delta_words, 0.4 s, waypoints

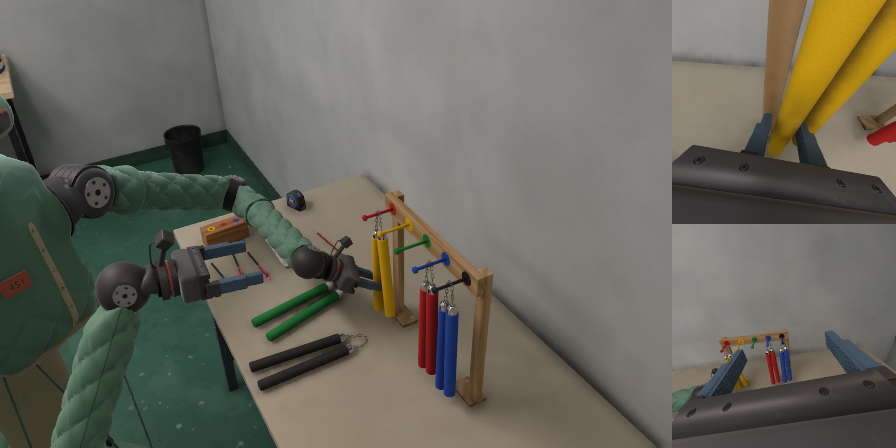R -196 685 904, 93 7 36, 37 -13 -92, 110. L 44 1143 1391, 86 49 15, 16 1 -99, 34. Camera 1288, -3 56 83, 100 6 0

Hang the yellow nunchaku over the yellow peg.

R right 0 tipaway 0 L right 0 close 19
